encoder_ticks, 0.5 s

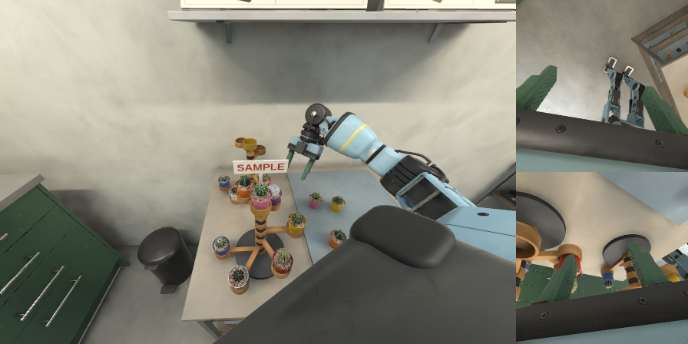R joints 73 58 -39 77 -86 105 89, 493 -423 180, -10 43 -90, -97 -25 -1, 67. L joints 25 125 14 115 130 -91 43, 334 396 421, 0 0 -100, 26 -97 0, 110. Torso joints 464. Base. Head -32 40. Camera 148 -46 592, 65 -41 -64, -53 -85 0
2874,2707,1609,2922,1066,3238,3065,67,2332,3472,2204,3355,3527,1012,2537,110,464,0,0,2048,1683,2503

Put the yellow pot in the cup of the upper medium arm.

2799,2826,1592,2852,1061,3293,2643,67,2332,3472,2204,3355,3527,1011,2536,110,464,0,0,2048,1683,2503
